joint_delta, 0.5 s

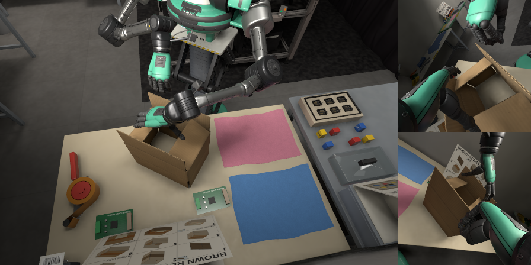R joints 60 15 -62 118 34 -100 54, 396 74 1075, 0 -1 -100, 92 39 0, 0, tips 15 41 121, 23 47 125, 4 48 124, -13 51 122, -27 53 109. L joints 67 36 -47 74 -88 87 121, 553 160 1072, 6 1 -100, -5 100 1, 96, tips 15 27 114, 21 -122 113, 4 -125 112, -12 -125 110, -29 -120 89. Torso joints 341. Base. Camera 835 454 1711, -45 -25 -86, -49 87 0

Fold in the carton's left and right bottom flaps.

R493503494497491508503501t500498503i498504501m500502501l500500500 L487499496502496486495500t500503499i500502502m500504504r500503502l501502502 B500500500
